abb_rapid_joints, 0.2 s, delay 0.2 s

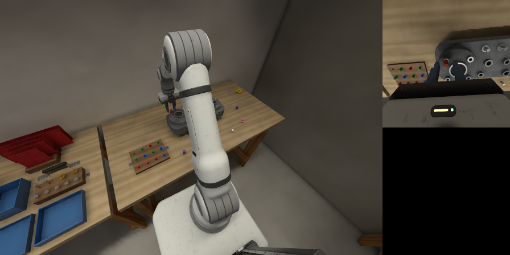R joints 5 31 97 0 52 -9, 608 -45 171, -1 0 -100, 7 -100 0, 33. Torso joints 557. Base. Head -26 49. Camera -6 116 725, 58 -28 -76, -44 -90 0
MoveAbsJ [4.8,30.7,97.4,0.2,52.5,-9.0], vmax, fine, tool0;
g_MoveTo 32.5;
Set_torso [557.3];
Set_base [0.0,0.0,0.0];
Set_head [-25.9,49.4];

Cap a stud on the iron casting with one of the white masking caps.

MoveAbsJ [8.4,26.3,99.0,0.1,55.3,-12.6], vmax, fine, tool0;
